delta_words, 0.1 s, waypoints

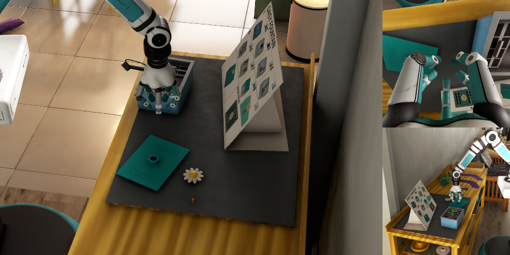R -97 1215 1469, -2 100 0, 94 2 35, 44, tips 0 -30 146, 29 -10 146, 18 24 146, -17 24 146, -28 -9 146. Base. Camera 1338, 0 67 75, 100 0 0

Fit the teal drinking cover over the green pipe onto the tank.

R left 8 down 13 near 49 ccw 1 open 1t500500500i500500500m500500500r499501500l500500500 B500500500
